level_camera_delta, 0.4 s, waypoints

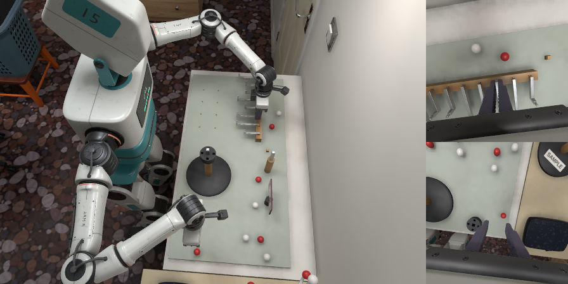R -61 1077 267, 0 100 0, -8 0 -100, 45. L 191 1181 809, 0 100 0, -8 0 -100, 7. Base. Camera 1235, 0 87 50, 100 0 0

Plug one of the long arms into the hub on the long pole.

R500500500 L480388473500478501493 B500500500
